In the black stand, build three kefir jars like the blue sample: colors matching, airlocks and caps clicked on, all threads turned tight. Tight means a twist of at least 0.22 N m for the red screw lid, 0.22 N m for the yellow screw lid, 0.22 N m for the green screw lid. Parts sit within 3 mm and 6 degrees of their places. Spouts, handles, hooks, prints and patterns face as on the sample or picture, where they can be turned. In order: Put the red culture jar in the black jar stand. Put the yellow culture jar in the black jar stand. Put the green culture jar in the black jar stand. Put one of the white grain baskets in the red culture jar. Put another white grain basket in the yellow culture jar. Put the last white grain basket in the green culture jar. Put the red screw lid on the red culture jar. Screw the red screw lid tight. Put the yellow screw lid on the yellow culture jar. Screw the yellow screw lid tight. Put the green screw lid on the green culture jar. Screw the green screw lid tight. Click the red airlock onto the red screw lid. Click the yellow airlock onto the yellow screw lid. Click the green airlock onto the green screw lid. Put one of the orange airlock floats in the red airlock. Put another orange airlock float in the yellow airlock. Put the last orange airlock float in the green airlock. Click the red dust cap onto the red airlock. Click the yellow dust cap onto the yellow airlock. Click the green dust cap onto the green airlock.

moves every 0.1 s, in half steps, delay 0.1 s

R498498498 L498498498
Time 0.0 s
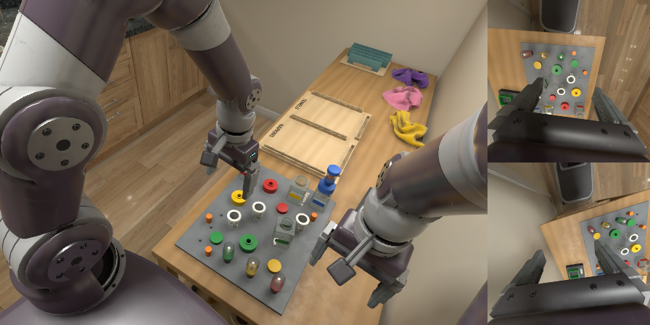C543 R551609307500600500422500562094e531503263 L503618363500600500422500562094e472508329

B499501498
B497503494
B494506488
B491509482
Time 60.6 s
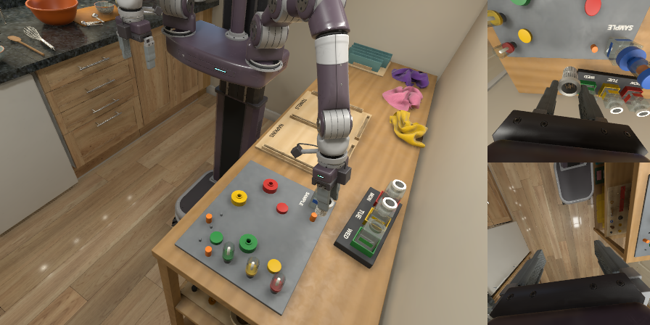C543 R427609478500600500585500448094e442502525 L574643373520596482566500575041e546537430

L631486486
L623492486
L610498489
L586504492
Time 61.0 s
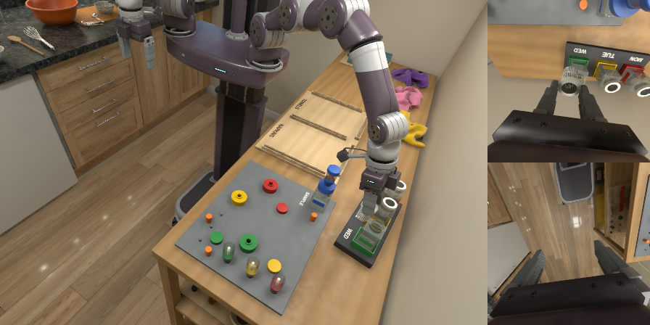C543 R427609478500600500585500448094e442502525 L602641370520596482566500575041e561545431

L554508497
L526508499
L510506502
hold
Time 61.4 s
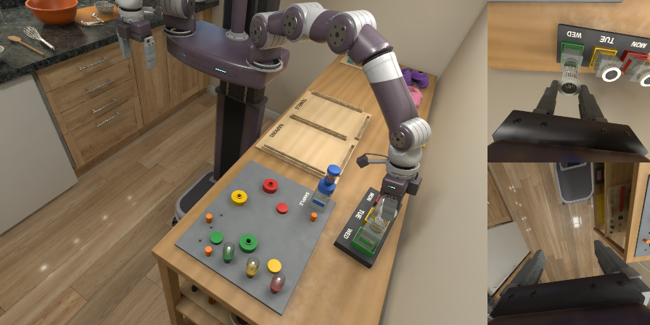C543 R427609478500600500585500448094e442502525 L612643369520596482566500575041e568553430

L498500502
hold
hold
hold
L498510502
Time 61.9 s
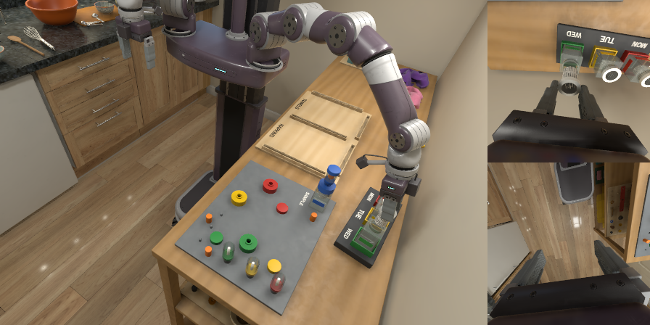C543 R427609478500600500585500448094e442502525 L612644369521596482566500575041e568553430

L498526502
L498540502
L498548504
L498546504
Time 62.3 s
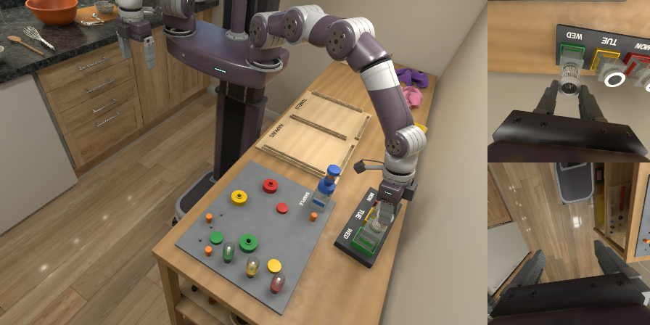C543 R427609479500600500585500448094e442502525 L612649369521596482566500575041e569557429

L500536504
L498522504
L498508502
L498502502
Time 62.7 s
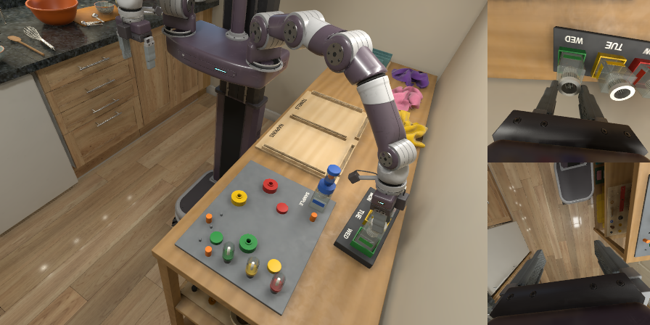C543 R427609478500600500585500448094e442502525 L612658369521596482566500575041e569563428

hold
hold
L500498502500500500527
hold
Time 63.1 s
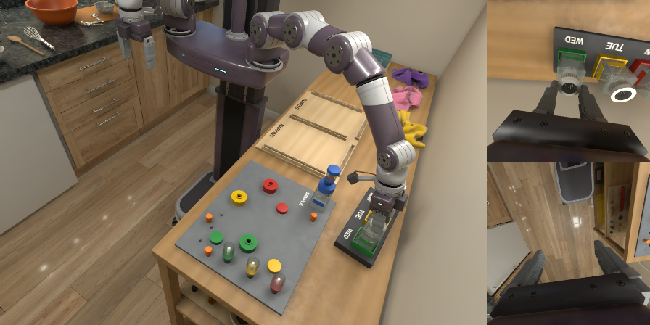C543 R427609479500600500585500448094e442502525 L612658369521596482566500575042e569564428

hold
hold
L498494504
L498480504
L496460506
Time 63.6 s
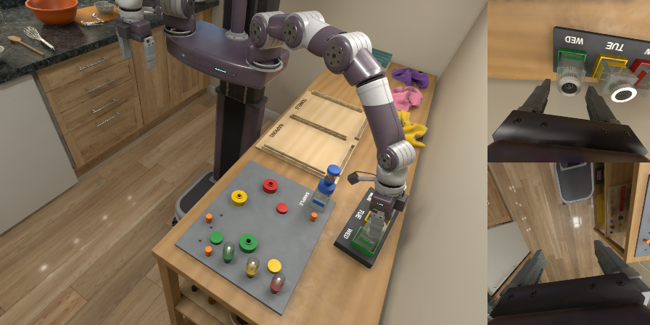C543 R427609478500600500585500448094e442502525 L612658369521596482566500575068e569564428

L479432519500504500500
L458412534500508502500
L431416555502512502500
L409430572504518504500
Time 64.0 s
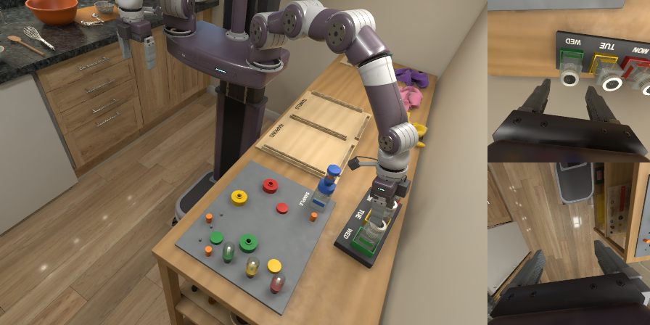C543 R427609478500600500585500448094e442502525 L608645372520596481568500573068e566549431

L398450583504520504500
L392468585504522504500
Re500502500 L390488587506522504500e452434538
L390504587506522504500
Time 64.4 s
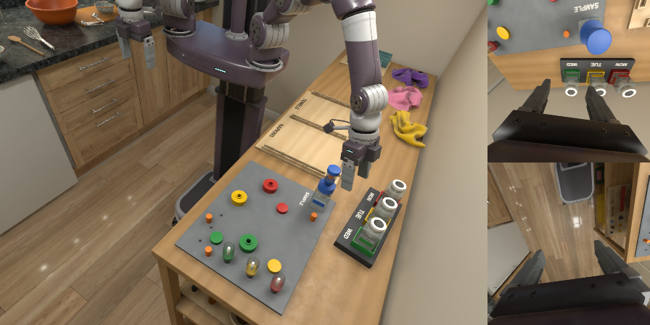C543 R427609479500600500585500448094e442502525 L586634389516597480578500562068e555527442

L390522587506522506500
L394538585506522504500
L406554577506522502500
L415566568504520504500
